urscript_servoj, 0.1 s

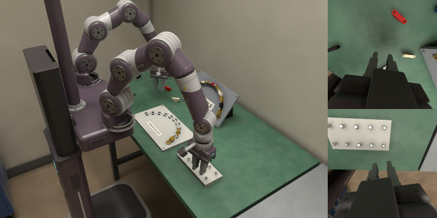R joints 57 22 23 109 0 27 -70, 250 -480 953, 0 0 -100, 22 -97 0, 26. L joints -8 27 28 96 1 29 51, 439 135 923, -1 -1 -100, 71 -71 0, 26. Torso joints 743. Base. Camera -244 -1032 1753, 42 69 -59, 86 -52 1
servoj([0.9944, 0.3754, 0.3992, 1.9014, -0.0025, 0.4662, -1.2187]) # right
rq_move(186) # right
servoj([-0.1316, 0.4772, 0.4895, 1.6807, 0.0225, 0.4981, 0.8983]) # left
rq_move(183) # left
set_torso([0.743])
set_base([0.000, 0.000, 0.0000])

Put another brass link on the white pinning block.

servoj([0.9943, 0.3754, 0.3993, 1.9015, -0.0039, 0.4656, -1.2173]) # right
servoj([0.0218, 0.5315, 0.4598, 1.6058, 0.0038, 0.5455, 0.8662]) # left
set_base([0.000, 0.000, -0.0002])
